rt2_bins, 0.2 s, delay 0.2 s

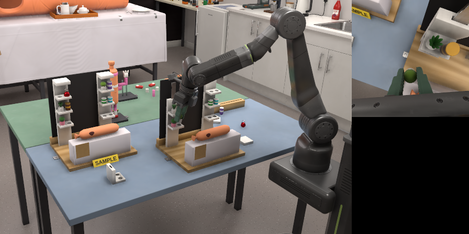R 399 429 956, 23 10 -97, 41 -91 0, 23. Base. Camera -827 1280 1607, 76 -52 -40, -55 -83 3

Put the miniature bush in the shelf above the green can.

0 138 95 144 129 128 110 211 128 128 128
